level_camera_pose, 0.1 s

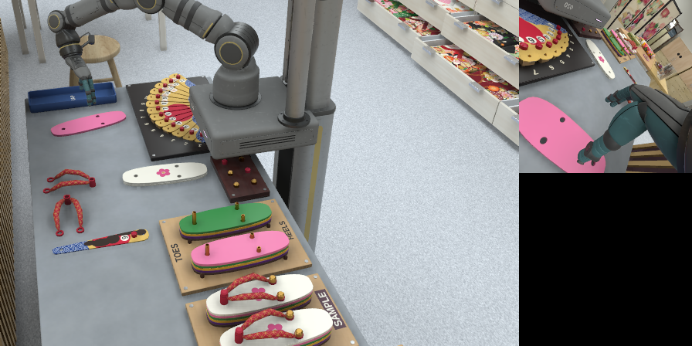R -472 883 1549, 1 100 -1, 52 -2 -85, 81, tips 12 -11 103, 18 88 104, 3 90 105. Base. Camera 984, 3 60 80, 100 -5 0
R382721637501600499552498415081t500500500i500500500m500500500 B500500500

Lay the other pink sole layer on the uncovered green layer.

R382721637500600499552499415081 B506489500
